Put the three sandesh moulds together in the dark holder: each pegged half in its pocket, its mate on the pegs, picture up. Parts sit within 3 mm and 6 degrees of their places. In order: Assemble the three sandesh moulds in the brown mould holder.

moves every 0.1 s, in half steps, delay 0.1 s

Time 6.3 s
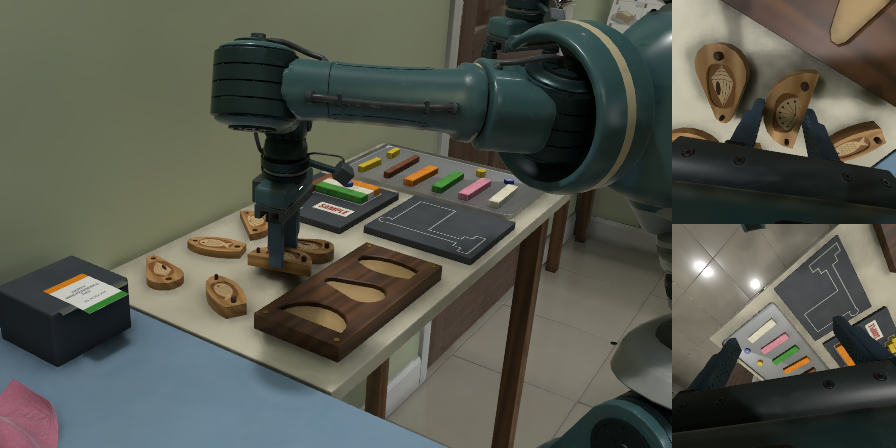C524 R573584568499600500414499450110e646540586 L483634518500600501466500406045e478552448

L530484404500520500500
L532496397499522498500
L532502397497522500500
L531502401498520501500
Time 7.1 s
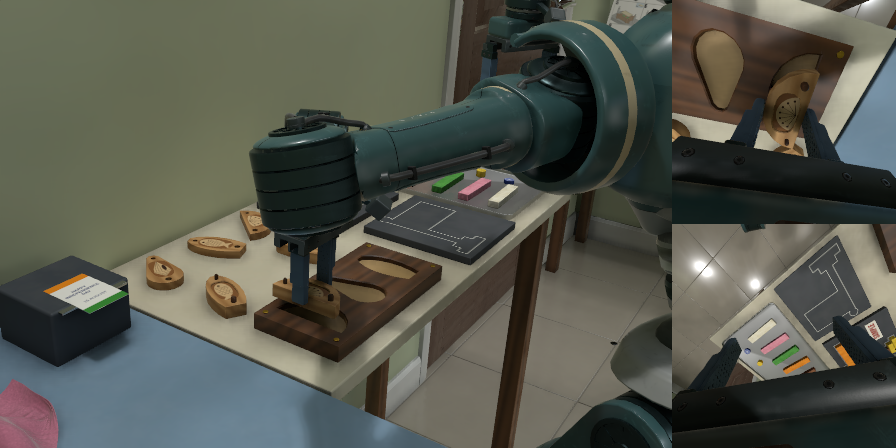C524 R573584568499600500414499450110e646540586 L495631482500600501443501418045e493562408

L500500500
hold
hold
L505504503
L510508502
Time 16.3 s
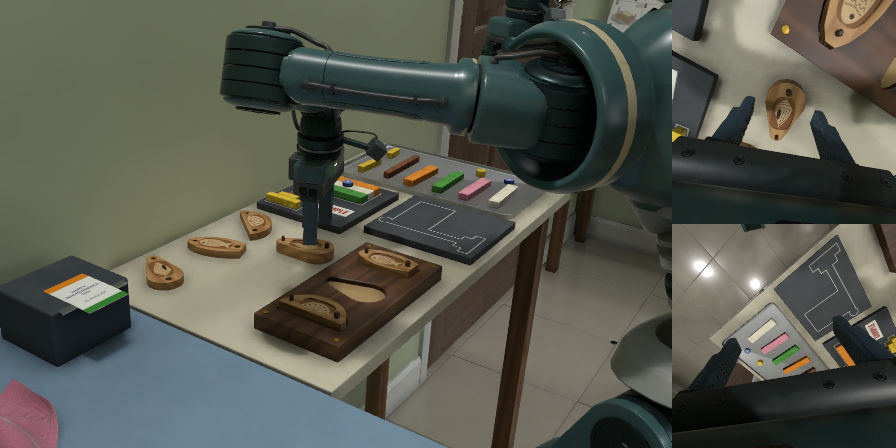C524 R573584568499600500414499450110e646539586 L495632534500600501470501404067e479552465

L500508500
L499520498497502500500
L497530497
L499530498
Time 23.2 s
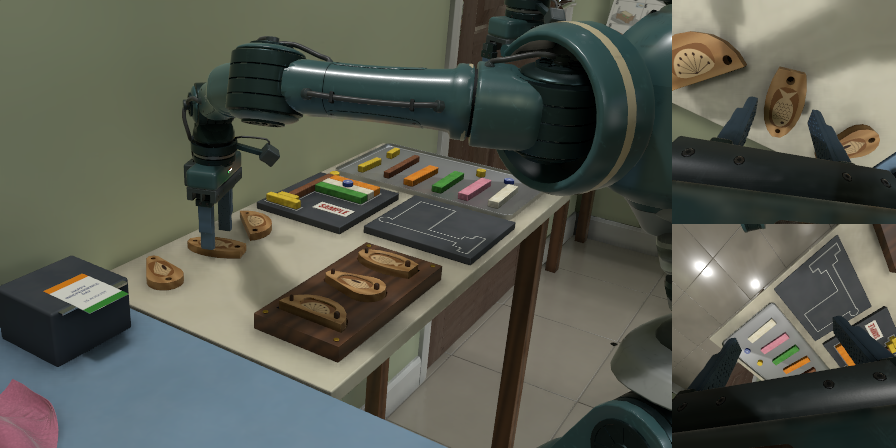C524 R573584568499600500414499450110e646540586 L456637537500600500475500403061e480557470

L502518499
L500512500
hold
L500502500
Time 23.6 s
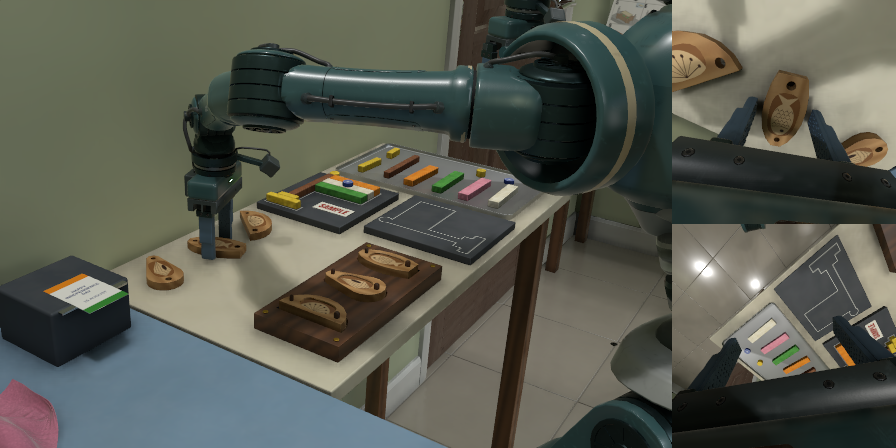C524 R573584568499600500414499450110e646540586 L456641537500600500475500403061e480559471

L500500500500500500473
hold
hold
hold
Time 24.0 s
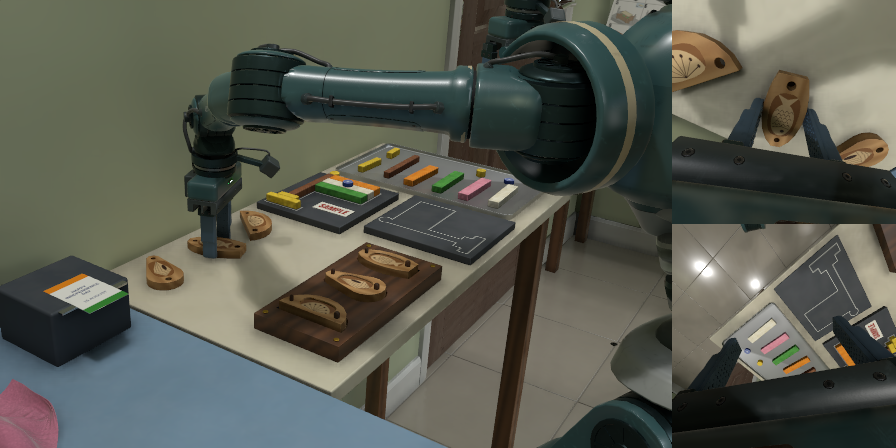C524 R573584568499600500414499450110e646540586 L456641537500600500475500403047e480559471

hold
hold
L502496499
L506474498500502500500
L514448495500506500500
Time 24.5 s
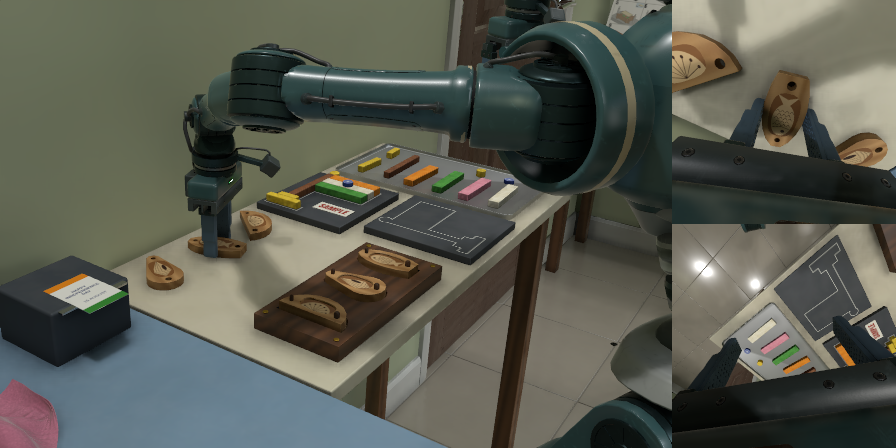C524 R573584568499600500414499450110e646540586 L456640536500600500475500403046e480559471

L543438489500510500500
L572444479500514500500
L591466473500516500500e496472453
L601486470499516498500
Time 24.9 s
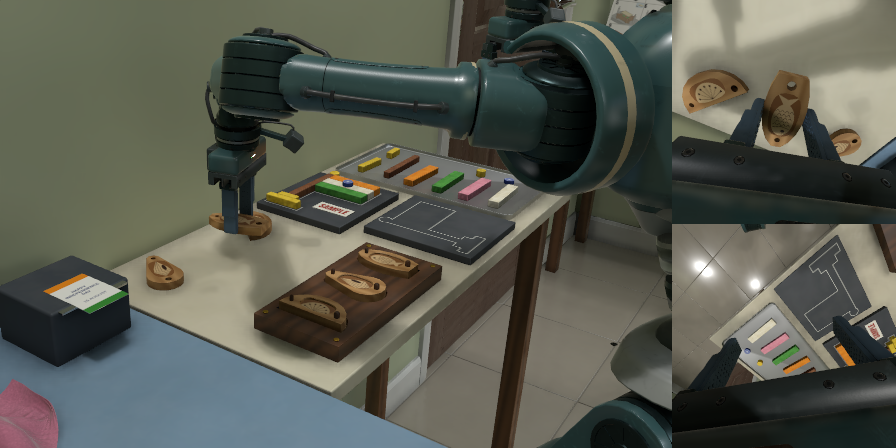C524 R573584568499600500414499450110e646540586 L467628533500600501467501406046e479553463

L606498469499516498500
L606500469499516498500
L606502469500516500500
L606500469500516500500
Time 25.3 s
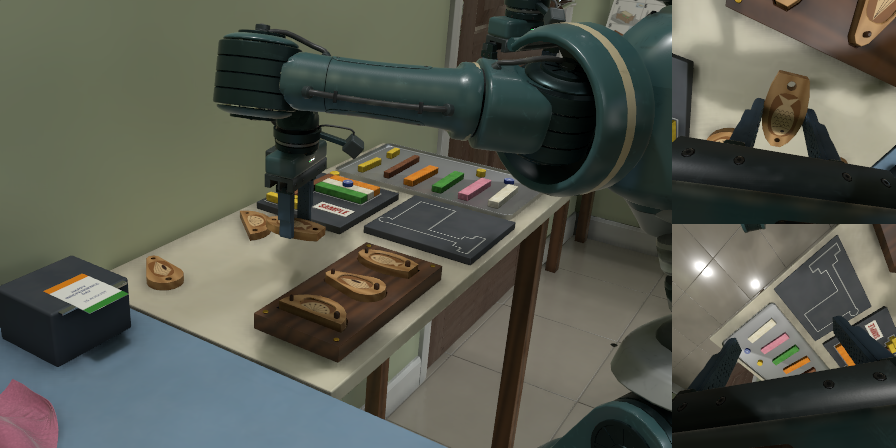C524 R573584568499600500414499450110e646540586 L490628527500600500455500410046e478551456

L606500469499516498500
L604500470499514498500e499492511
L585500476499512498500e502492520
L564500481499508498500e500498516
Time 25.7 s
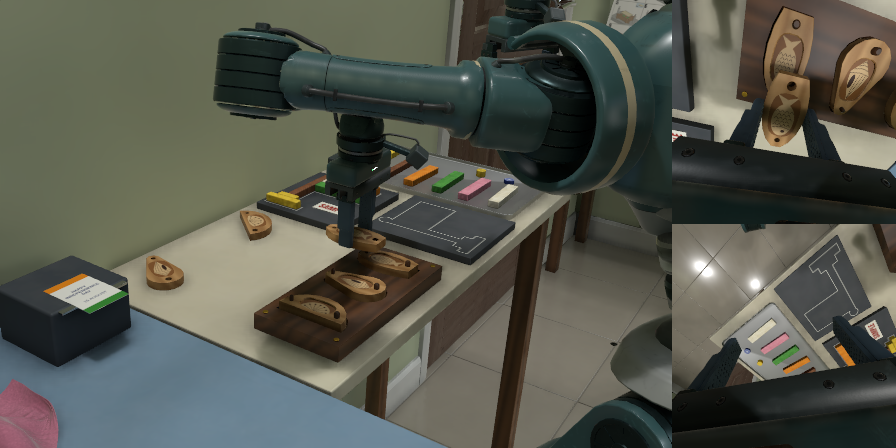C524 R573584568499600500414499450110e646540586 L512628520500600500446500416046e478551456

L535502488e501500510
hold
L500500500502500499500
hold
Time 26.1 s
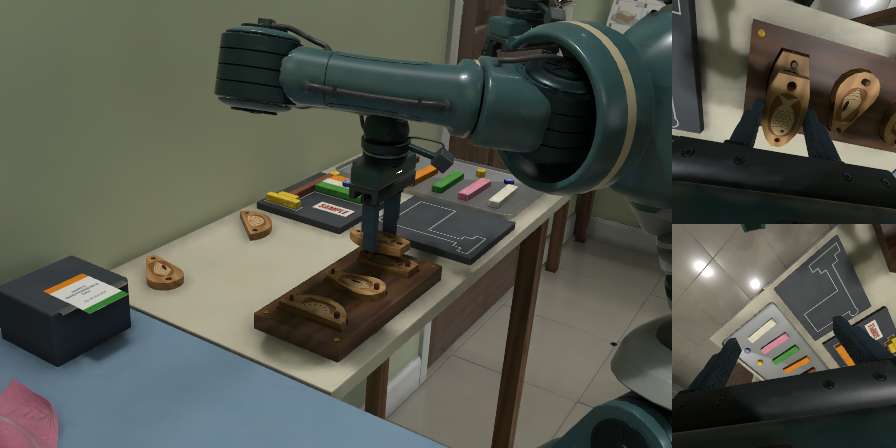C524 R573584568499600500414499450110e646540586 L518628518500600500444500417046e479550459

L500500500
L503500500
L509500495
L518502490
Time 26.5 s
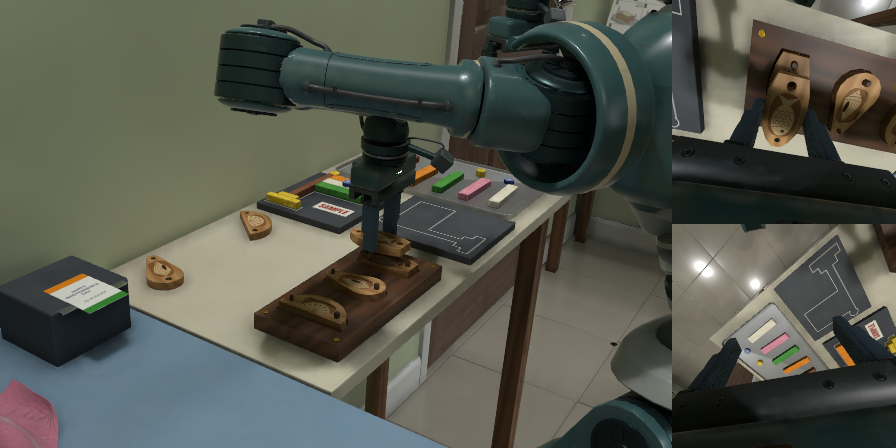C524 R573584568499600500414499450110e646540586 L518628518501600500444501417046e479550458

L518506490500502500500
L510510494
L505514496
L503516497
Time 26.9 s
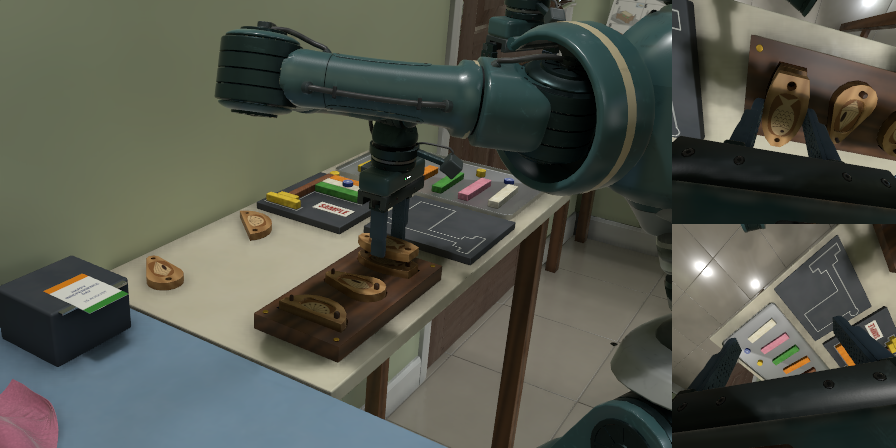C524 R573584568499600500414499450110e646540586 L521629516500600500443501418046e479551459

L500516500
L500514500
L500508500
hold
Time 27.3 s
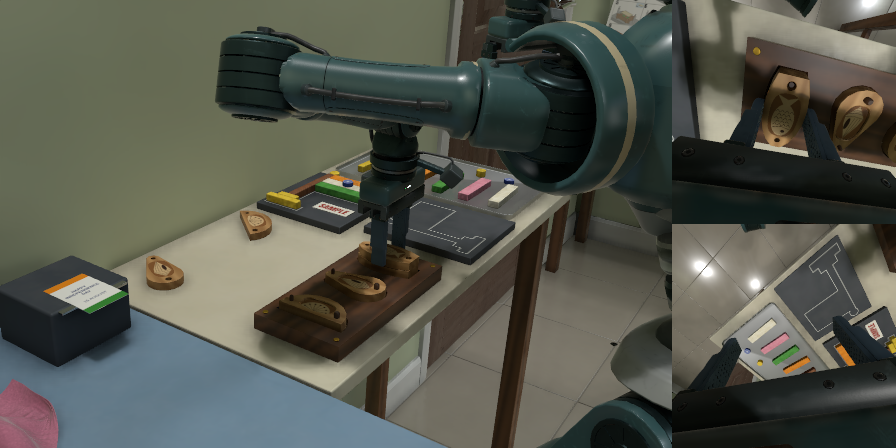C524 R573584568499600500414499450110e646540586 L522632516501600500443500418046e478552459

hold
L500502500500500500510
L500502500500500500507
hold
hold
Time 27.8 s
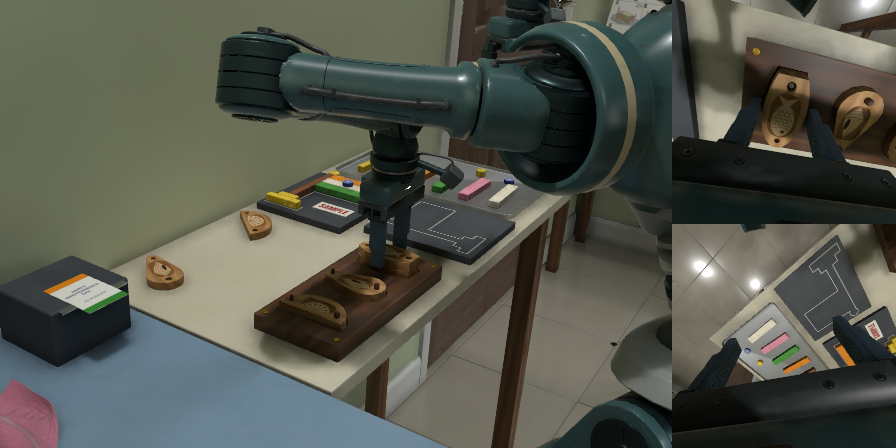C524 R573584568499600500414499450110e646540586 L522633516500600500443500418053e478552460

L489494509500502500506
L473484524500506500500
L452482542500514500504
L432488559500524500500
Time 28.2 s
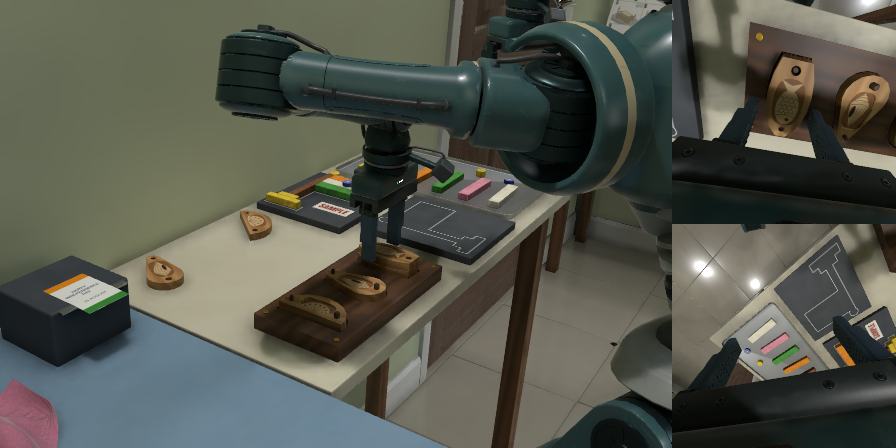C524 R573584568499600500414499450110e646540586 L518631519501600500440501420060e479552460

L422494569500530503500e502490527
L417498573500532503500e506492540
L416500571501532502500e507496542
L418500570500532500500
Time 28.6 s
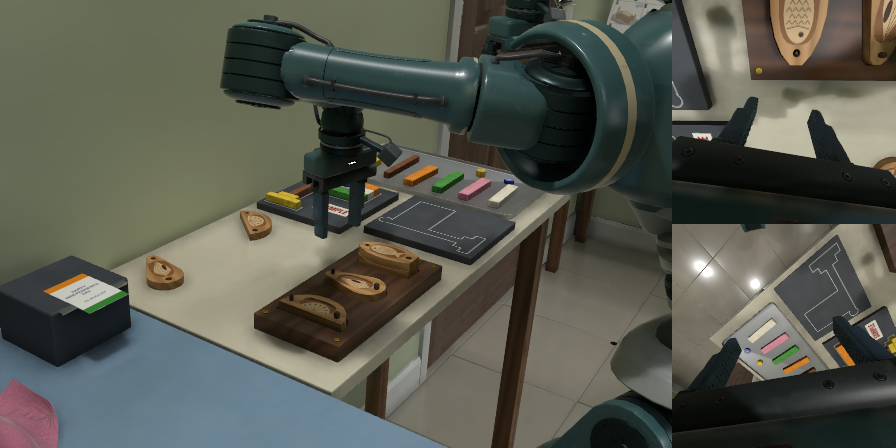C524 R573584568499600500414499450110e646540586 L501630534500600500424500435060e479550465

L418498570501532502500
L420500570501532502500
L419502571500534503500
L418502570500534503500
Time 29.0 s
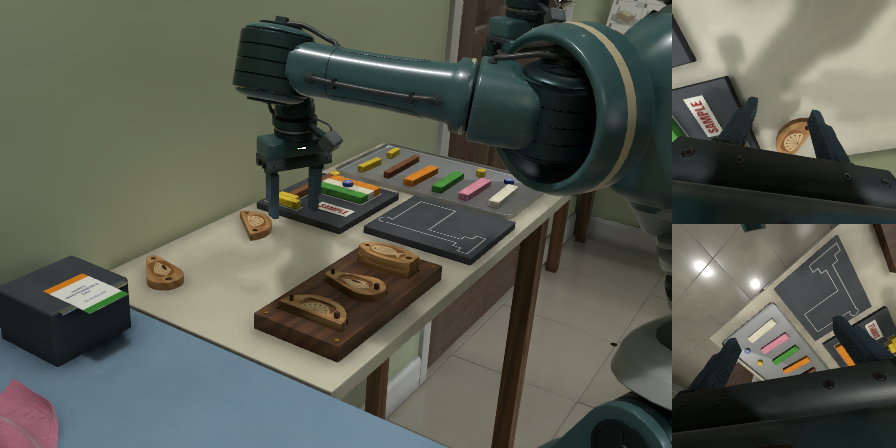C524 R573584568499600500414499450110e646540586 L483629549500600500411500455060e482552476

L431508558501528502500
L456522538501518502500e520518547
L479526518500510503500
hold
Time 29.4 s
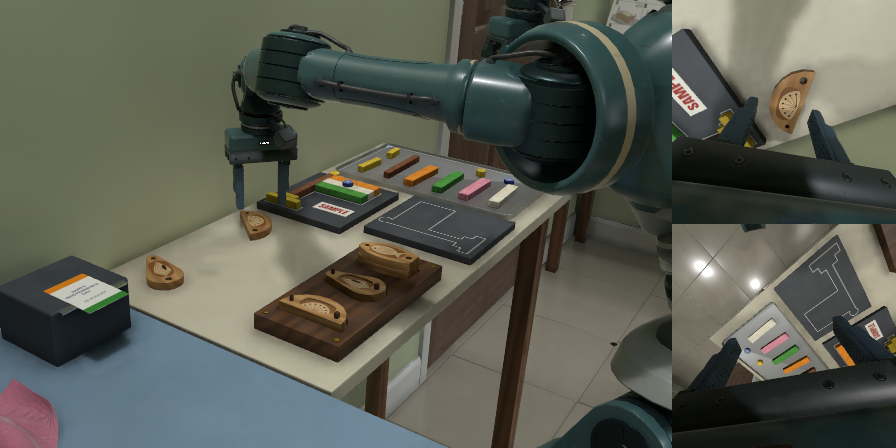C524 R573584568499600500414499450110e646540586 L471632560500600500404500471060e487557489

L497504500500502500500
hold
hold
hold
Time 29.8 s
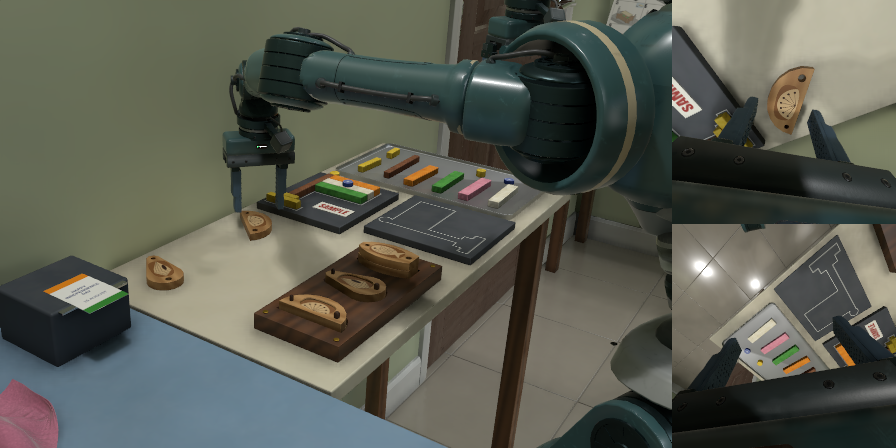C524 R573584568499600500414499450110e646540586 L470633560500600500404500472060e487558491

L499514498
L497528497500502500500
L500534497
L500528500
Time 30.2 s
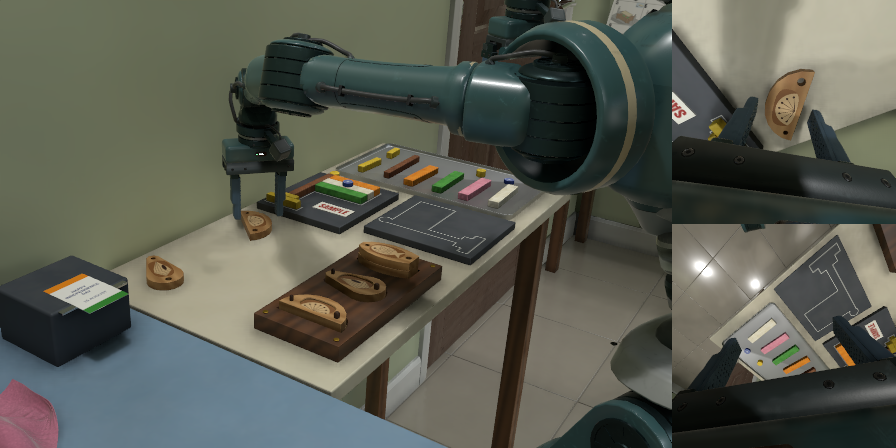C524 R573584568499600500414499450110e646540586 L470637560500600500404500473060e488560491

L500520500
L500512500
hold
hold
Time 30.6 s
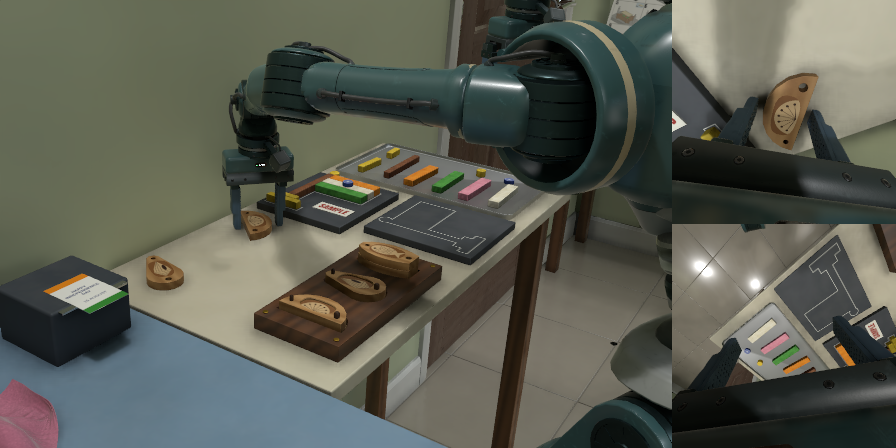C524 R573584568499600500414499450110e646540586 L470641560500600500404500473060e488562491

L500500500500500500473
hold
hold
hold
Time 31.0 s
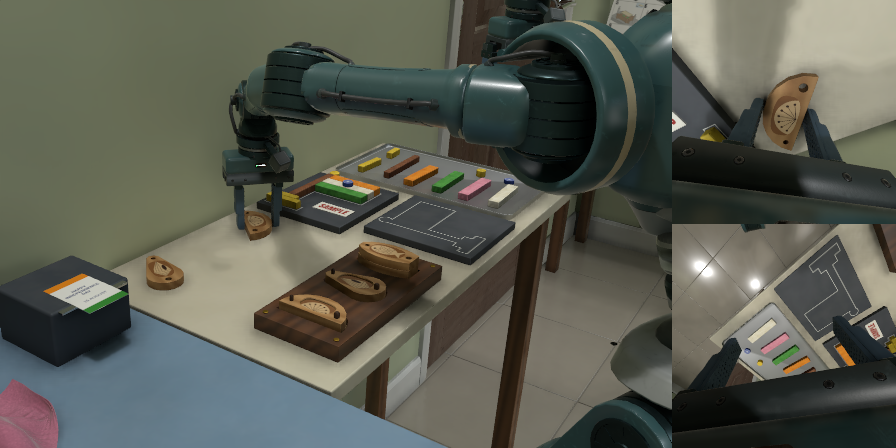C524 R573584568499600500414499450110e646540586 L470641560500600500404500473046e488562491

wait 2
L500496500
L503472495500496500500
L507446483500490500500
Re500500500 L513438454500482500500e471452440
